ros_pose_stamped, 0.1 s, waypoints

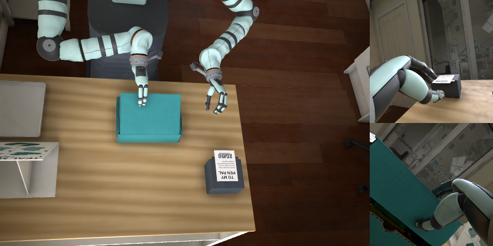R 477 41 127, 48 1 -88, 88 0 48, 51, tips 13 9 105, 18 71 105, 4 73 105. L 510 297 121, 79 -28 -54, -59 -57 -57, 26, tips 13 -20 105, 18 -58 106, 4 -58 105. Base. Camera 1066 -64 1221, -40 21 -89, 7 98 19
right_pose: {position: {x: 0.4769, y: 0.0411, z: 0.1269}, orientation: {x: 0.685, y: 0.685, z: 0.178, w: 0.173}}
right_gripper: {position: 0.0508}
right_thumb: {thumb_x: 0.0128, thumb_y: 0.0086, thumb_z: 0.1048}
right_index: {index_x: 0.0178, index_y: 0.0712, index_z: 0.1053}
right_middle: {middle_x: 0.0039, middle_y: 0.0728, middle_z: 0.1055}
left_pose: {position: {x: 0.5103, y: 0.2965, z: 0.1213}, orientation: {x: -0.752, y: 0.455, z: -0.468, w: 0.097}}
left_gripper: {position: 0.0260}
left_thumb: {thumb_x: 0.0128, thumb_y: -0.0198, thumb_z: 0.1046}
left_index: {index_x: 0.0179, index_y: -0.0583, index_z: 0.1057}
left_middle: {middle_x: 0.0035, middle_y: -0.0583, middle_z: 0.1054}
base: {forward: 0.0000, left: 0.0000, turn_left: 0.000}

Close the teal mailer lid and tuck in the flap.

right_pose: {position: {x: 0.4778, y: 0.0410, z: 0.1256}, orientation: {x: 0.678, y: 0.678, z: 0.202, w: 0.199}}
right_gripper: {position: 0.0334}
right_thumb: {thumb_x: 0.0127, thumb_y: 0.0144, thumb_z: 0.1048}
right_index: {index_x: 0.0178, index_y: 0.0659, index_z: 0.1053}
right_middle: {middle_x: 0.0039, middle_y: 0.0713, middle_z: 0.1055}
left_pose: {position: {x: 0.5104, y: 0.2972, z: 0.1203}, orientation: {x: -0.752, y: 0.455, z: -0.468, w: 0.096}}
left_gripper: {position: 0.0265}
left_thumb: {thumb_x: 0.0128, thumb_y: -0.0199, thumb_z: 0.1046}
base: {forward: 0.0000, left: -0.0001, turn_left: 0.000}
